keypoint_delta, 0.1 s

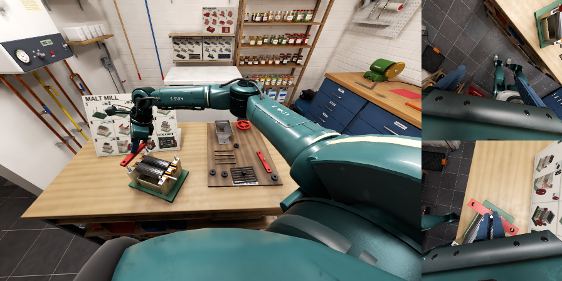R -289 383 367, -42 88 -20, -42 0 91, 7. L -372 191 2, 0 100 0, 85 0 53, 110. Base. Head -32 43. Camera 558, 0 68 73, 100 0 0

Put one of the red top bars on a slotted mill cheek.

R500504501500502505506502493 L500500500 B500500500 E501500
